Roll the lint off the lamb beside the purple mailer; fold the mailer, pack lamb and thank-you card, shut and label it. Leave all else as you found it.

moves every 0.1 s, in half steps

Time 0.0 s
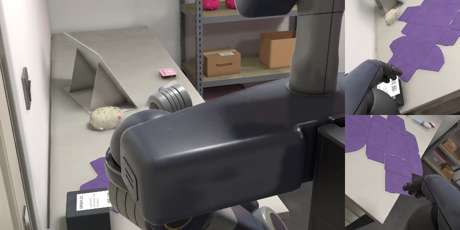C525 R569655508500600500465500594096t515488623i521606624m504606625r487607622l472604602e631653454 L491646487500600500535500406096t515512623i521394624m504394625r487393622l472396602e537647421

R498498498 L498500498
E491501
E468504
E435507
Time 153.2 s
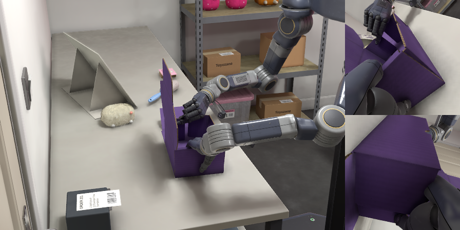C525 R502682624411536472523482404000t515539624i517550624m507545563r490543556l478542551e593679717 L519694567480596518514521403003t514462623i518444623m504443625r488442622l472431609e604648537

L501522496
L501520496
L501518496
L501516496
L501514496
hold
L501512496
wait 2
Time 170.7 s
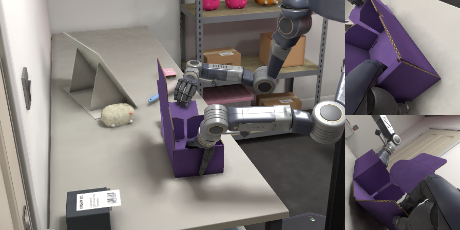C525 R509683665467565432511431428000t515536625i521549625m504550624r487548623l472549609e594680716 L519697567484598490515493401006t514463624i521442624m504442625r487443622l472434609e603644536

R507446465514500502500
R507446458528500505500
R509448453539500504500t503517494i500497498m500498499r502494497
R509450448542500505500e449462534
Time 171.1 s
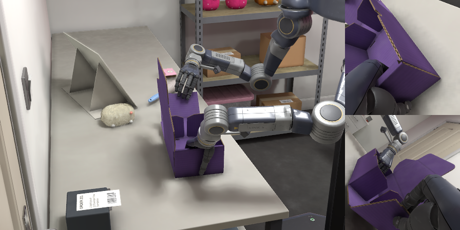C525 R510672658465575443512444418000t514535625i521548625m504550624r486551623l472549609e589676719 L519697567484598490515493401006t514463624i521442624m504442625r487443621l472434609e603644536

R510454444542500507500
R511458440540500507500
R512464437541500505500
R511470434541500505500
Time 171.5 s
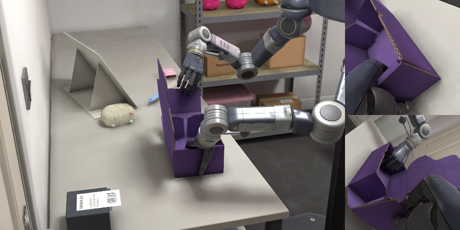C525 R512662645461589474515479403000t515535625i521548625m504550624r487551623l472549609e573664724 L519697567484598490515493401006t514463624i521442624m504442625r487443621l472434609e603644536

R510476438536500506500
R509482446530502506500
R508490463522502503500
Lt501494498r500500501
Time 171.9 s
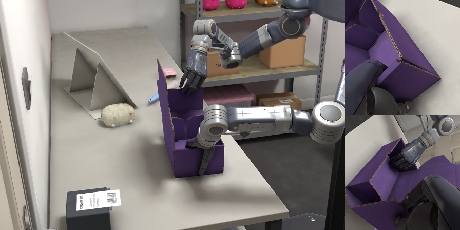C525 R514659635458590495515502401000t515535625i521548625m504550624r487550623l472549609e558652719 L519697567484598490515493401006t514463624i521442624m504442625r487443621l472434609e603644536

hold
R502500501
Lr500502499
Rt503516495i499498499r501494497
Rt502507498i500499500m500499499r500497499
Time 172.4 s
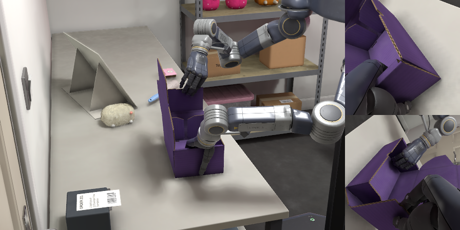C525 R514658634458591497514504401000t515535625i521548625m504550624r487550623l472549609e557651718 L519697567484598490515493401006t514463624i521442624m504442625r487443622l472434609e603644536

Rt500499500i500501500m500501500r500501500
Rt500498500i500502501m500502500r500502500l500502500
Rt500497500i500503501m500503500r500503500l500504500
Rt500497499i500505501m500504500r501504500l499505500
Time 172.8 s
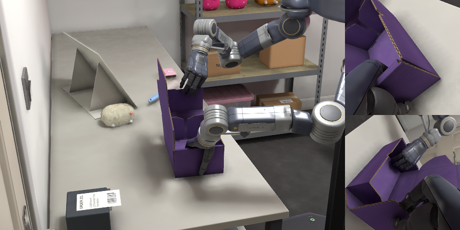C525 R514659634458591497514503401003t515532625i521549625m504552624r487552623l472551609e557651718 L519697567484598490515493401006t514463624i521442624m504442625r487443622l472434609e603644536

Rt500492500i500517502m500510501r501510499l500513500
Rt501484499i500524501m500515501r500519499l500520500
Rt501474498i500525500m500525501r500522499l501526500
Rt501470497i500524498r500522500l501524500
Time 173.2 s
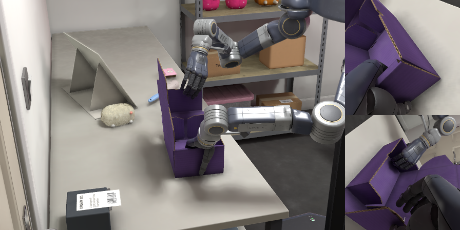C525 R514658634458591497514503401030t515521625i521567627m504564625r488566622l472566610e557652718 L519697567484598490515493401006t514463624i521442624m504442625r487443622l472434609e603644536

Rt500475496m500518500l501515500
Rt500487498r500510499
Rt500504501l500503500
Rt499510503l500503500
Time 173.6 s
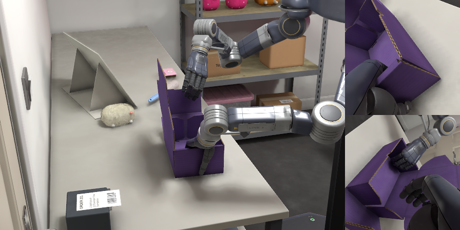C525 R514658634458591497514503401077t516493621i521585625m504585625r488584622l472586610e557652718 L519697567484598490515493401006t514463624i521442624m504442625r487443622l472434609e603644536

Rt499511502r500501500
Rt499508501
Rt500506501
R507486504e496488507
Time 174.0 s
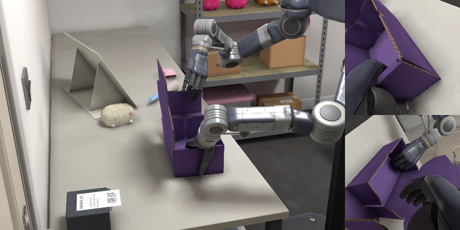C525 R514658634458591497514503401066t515505624i521586625m504586625r487586621l472589609e557652718 L519697567484598490515493401006t514463624i521442624m504442625r487443622l472434609e603644536

R515466511
R521454513t499500500
R521454513t500499499
R513468511t500501499
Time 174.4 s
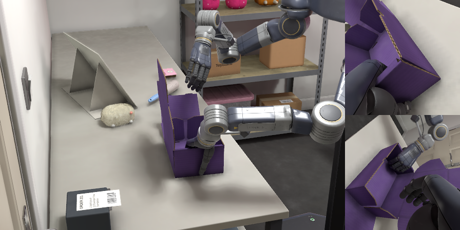C525 R517650637458591497514503401064t515506625i521586625m504586625r487586621l472589609e556647721 L519697567484598490515492401006t514463624i521442624m504442625r487443622l472434609e603644536

R507486504
Rt500501500
hold
hold
R498506514492506498500
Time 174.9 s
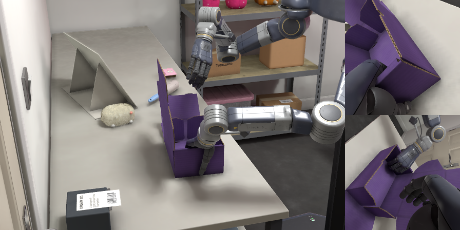C525 R518648638458591497514503401063t515507624i521586625m504586625r487586621l472589609e555646721 L519697567484598490515492401006t514463624i521442624m504442625r487443622l472434609e603644536

R495512534481512494500
R493516546473518493500
R493516546471520493500
R491518546471518493500
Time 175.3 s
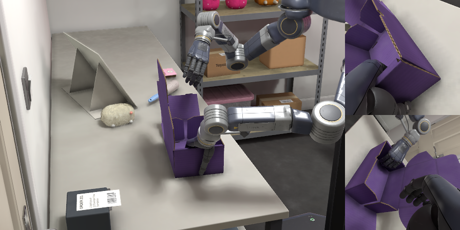C525 R517651645461591487504487401063t515507624i521586625m504586625r487586621l472589609e567658726 L519697567484598490515492401006t514463624i521442624m504442625r487443622l472434609e603644536

R491518546471518491500e566552509
R491518546473518491500
R493518546473518491500
R493520546473520491500
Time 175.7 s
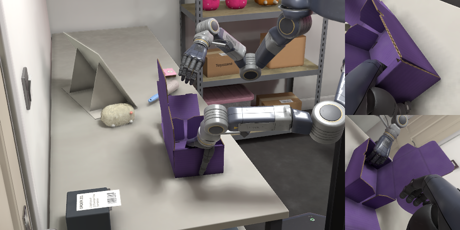C525 R514656656464589470487464408063t515507624i521586625m504586625r487586621l472589609e582669726 L519697567484598490515492401006t514463624i521442624m504442625r487443622l472434609e603644536

R493518546471520491500
R493518546471518491500
R493520546473518491500
R491522546473518491500
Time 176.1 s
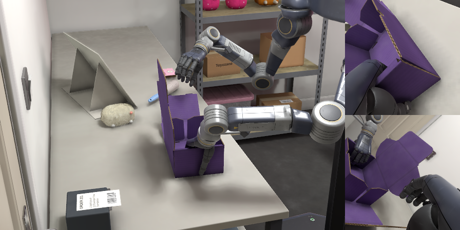C525 R513659665465584458473448419063t515507624i521586625m504586625r487586621l472589609e595678720 L519697567484598490515492401006t514463624i521442624m504442625r487443622l472434609e603644536

R492524544473518493500
R491536541473518491500
R488552536473516491500
R487568527475512492500
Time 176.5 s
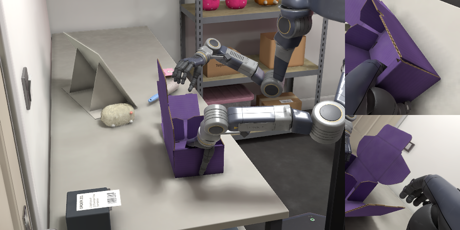C525 R510668675464575444458433439063t515507624i521586625m504586625r487586621l472589609e604683711 L519697567484598490515492401006t514463624i521442624m504442625r487443622l472434609e603644536

R488578517479508493500e525512468
R493578502482506496500e521508473
R499574491484504497500
R504552468490500499500
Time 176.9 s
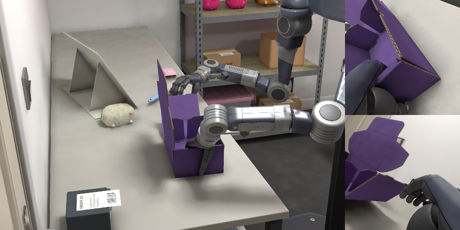C525 R508685676463567435452427452063t515507624i521586625m504586625r487586621l472589609e609686704 L519697567484598490515492401006t514463624i521442624m504442625r487443622l472434609e603644536

R509520440493494502500
R510498425496490507500
R508488423498484512500
R507480420498476514500
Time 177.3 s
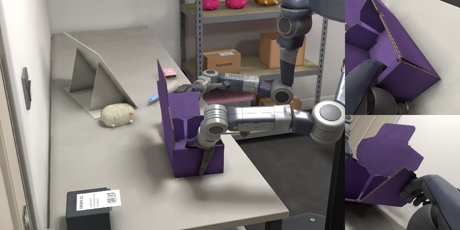C525 R510687661465562430460423451063t515507624i521586625m504586625r487586621l472589609e610687700 L519697567484598490515492401006t514463624i521442624m504442625r487443622l472434609e603644536

R508474418498468512500
R505472420503464516500
R503472425508460520500e426474547
R500472429513462519500
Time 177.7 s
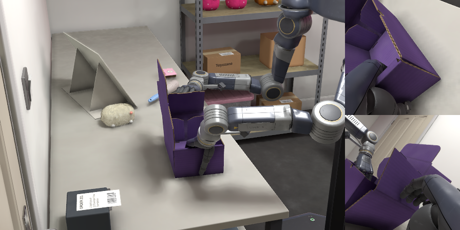C525 R511681643478561424484421442064t515507624i520586625m504586625r487586621l472589609e597683708 L519697567484598490515492401006t514463624i521442624m504442625r487443622l472434609e603644536

R498474428518466514500
R497478432524470510500
R497482438531476508500
R499490445533484509500
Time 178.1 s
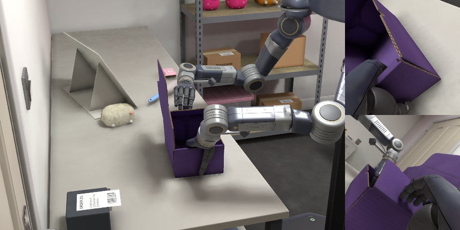C525 R510677631489570430504430429063t515507624i521585625m504586625r487586621l472589609e579674712 L519697567484598490515492401006t514463624i521443624m504442625r487443622l472434609e603644536

R502498448533488509500
R504504457530494506500e451464501
R506508464526498504500
R505508478516500503500
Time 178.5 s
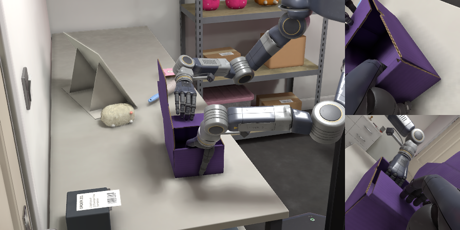C525 R511677621490585448513449415063t515507624i521586625m504586625r487586621l472589609e568667712 L519697567484598490515492401006t514463624i521443624m504442625r487443622l472434609e603644536

hold
Ri501501501
hold
R503500499t500502500i501500500m500498500r500498500
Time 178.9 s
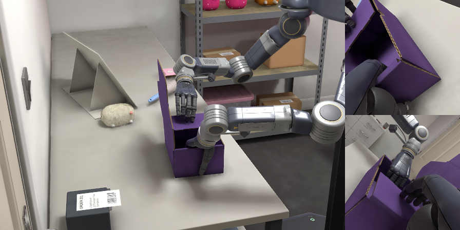C525 R511678619489587452513453413063t515507624i521586626m504586625r487586621l472589609e567666712 L519697567484598490515492401006t514463624i521443624m504442625r487443622l472434609e603644536

R504504495512500502500t500506500i500502499m500495500r500495500l500497500
R503508490528500505500
R504510489534500505500t500501500m500499500r500495500l500497500
R504512489536500506500t501508500i499494500l500496499
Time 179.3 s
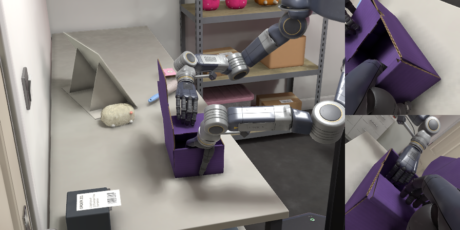C525 R511679618487593466514468406060t515510624i521588625m504582625r488581621l472585610e562661712 L519697567484598490515492401006t514463624i521443624m504442625r487443622l472434609e603644536

R502514492534500505500
R501518498530500504500m500499500r500499500l500497500e467464491 Lt501495499i500501500r501503499
R502520501524500504500t501508500i500496500m500498500r500499500l500498500e475472492
R502520501520500504500t501509499i500495500m500496500r500497500l500497500
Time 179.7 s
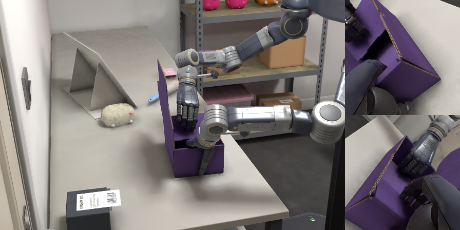C525 R511683619484598489515491401053t515514624i521582625m504582625r488579621l472581609e555654710 L519697567484598490515492401006t514464624i521442624m504442625r488443622l472434609e603644536

R501520503514500502500t500509499i500495500m500496500r500497500l500497500
R501520503510500501500t500510499i500495500m500495500r500496500l500497500
R501520503506500500500t501511499i500495500m500495500r500496500l500497500
R501520504t501511499i500494500m500495500r500496500l500496500
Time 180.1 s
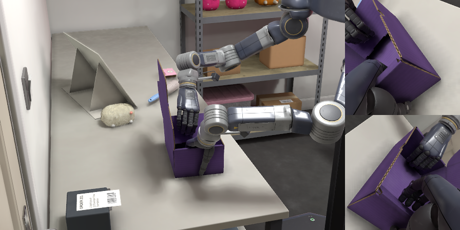C525 R511687620482598498515500401041t515520624i520576625m504577625r488575622l472577609e554652709 L519697567484598490515492401006t514464624i521442624m504442625r488443622l472434609e603644536

R501518504t501512498i500494499m500496499r500496500l500496500
R501518504t501513498i500494499m500495499r500496500l500496500
R501516504t501513497i500494499m500495499r500496500l500496500
R501514504t502513498i500494500
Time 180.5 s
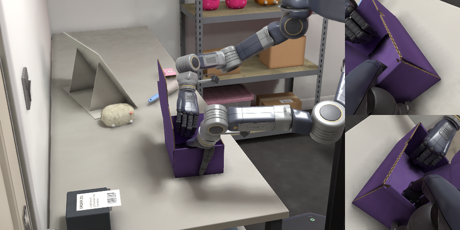C525 R510690622482598498514500401029t515527623i520571624m504571624r488570622l472572609e555654710 L519697567484598490515492401006t514464624i521442624m504442625r488443622l472434609e603644536

R501514504t502513497i500493499m500496499r500498500l500497500
R501516504t502513497i500492499m501496499r500498500
R501514509494500498500t502514496i500491498m501495499r500497500l500497500
R499510515484500497500t502514496i500491498m500495499
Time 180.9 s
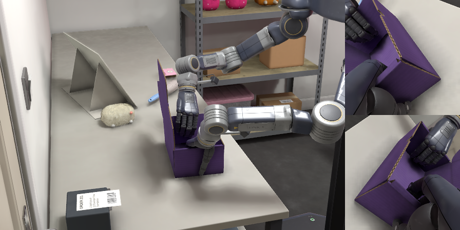C525 R510691623482598497515500401023t514531622i520568624m504569624r488568621l472570609e556655711 L519697567484598490515492401006t514464624i521442624m504442625r488443622l472434609e603644536

R499508516478500497500t502513497i500490498m500495499
R499506515476500496500t503512497i500488497m500493498r500496499l500499500
R501504511480500498500i500486497m500491498r500494498l500498500
R500504506484500497500t503510497i500485496m500490497
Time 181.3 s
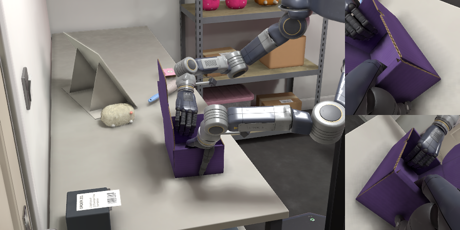C525 R510691624485597481515483403015t514538620i521568625m504568625r487568622l472568609e563661714 L519697567484598490515492401006t514464624i521442624m504442625r488443622l472434609e603644536

R501502504488500498500t504511497i499485496m500490497r501493498
R501502504t504513496i499484495m501490496l501498500e504502506
R501502504t504514496m501489496
Rt504515496i500483495r500494498
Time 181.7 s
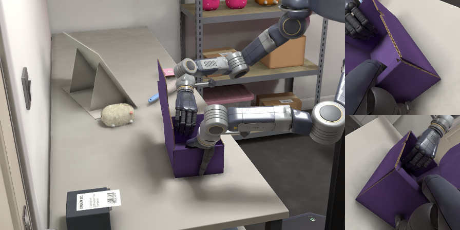C525 R510692625486596477515479403012t514539620i521565625m504566625r488566622l472567609e564662714 L519697567484598490515492401006t514464624i521442624m504442625r488443622l472434609e603644536

Rt505515495i500483494m500489496r500494498l500497500
hold
Rt505516494i499483493m500489495r500493498
Rt505517494m500489495l500496499
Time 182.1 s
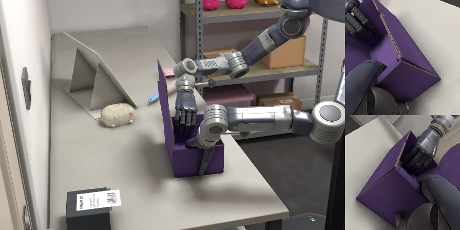C525 R510692625486596477515479403010t514540620i521564625m504565625r488565622l472566610e564662715 L519697567484598490515492401006t514464624i521442624m504442625r488443622l472434609e603644536

hold
Rt506518493i499482493m500488495r501493498
Lt502494498r500502499
R502508501t506520492i499481493m501488494r501492497
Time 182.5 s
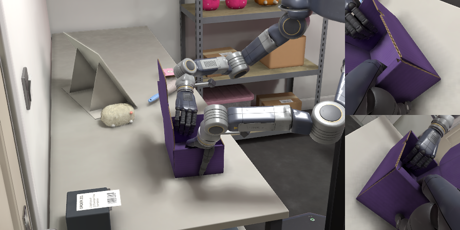C525 R510692625486596477515479403008t514540621i521563624m503564625r488564622l472566609e564662715 L519697567484598490515492401006t514464624i521442624m504442625r488443622l472434609e603644536

R504518501
R504526501498504499500t506521491i500482492l500496500
R504532499
R504536499t506525486i500485493m500493497r500496499l501497500
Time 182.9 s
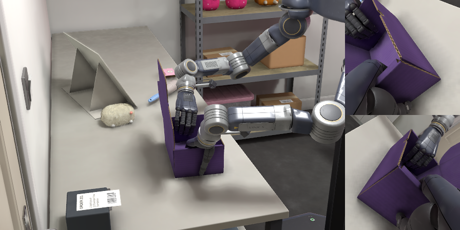C525 R510692625484596477515479403003t514542619i521559623m504561623r488562621l471566609e565663715 L519697567484598490515492401006t514464624i521442624m504442625r487443622l472434609e603644536

R504538499
R504538499
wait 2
R504538501t505522490i499487495m500494498l502497500
Rt504515495i499491497m500496499r501497499
R504540499500502494500t503508499i499495499m500498500r500498500l502498500
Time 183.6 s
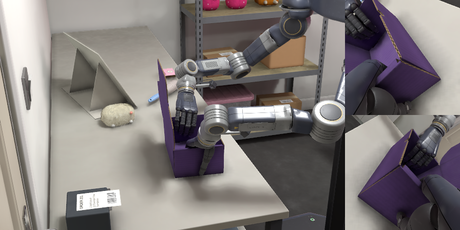C525 R510693625483596477515479403002t514543618i522560623m504561624r487562621l471567609e565663715 L519697567484598490515492401006t514464624i521442624m504442625r487443622l472434609e602644536

R505542497502502494500t503503501i499498500m501500500r500499500
R504544493506502496500t503500502i500499500l502498500
R505542491509502497500t502499501i500501500m500501500l502499500
R505536491513502498500t502500500
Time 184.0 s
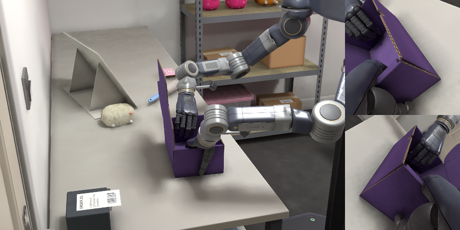C525 R510695625483597480515483403007t514539621i521560624m505561624r487562621l471566609e564662714 L519697567484598490515492401006t514464624i521442624m504442625r487443622l472434609e602644536

R505536491516502497500t502502500i500499500m500499500l501499500
R506540489515500499500t501501501i500499501 L503506499
R506540489515500501500t501500501m500499501 Lr500501499
R505536491
